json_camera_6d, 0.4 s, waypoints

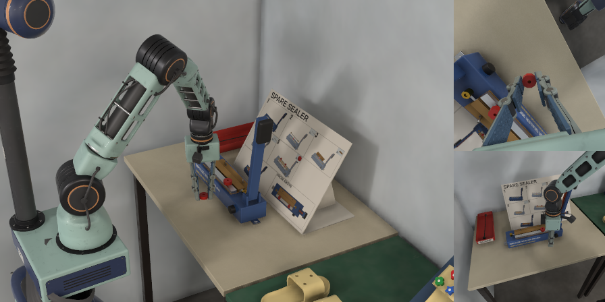R -70 123 2016, 1 87 50, -99 8 -11, 26. Camera 1979, 0 -87 -50
{"arm": {"position": [-0.070, 0.123, 2.016], "rotation": [0.136, 0.493, -0.859, -0.991, 0.075, -0.114], "gripper": 0.026}}

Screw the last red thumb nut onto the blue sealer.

{"arm": {"position": [-0.068, 0.079, 2.006], "rotation": [0.748, 0.324, -0.579, -0.664, 0.377, -0.646], "gripper": 0.000}}
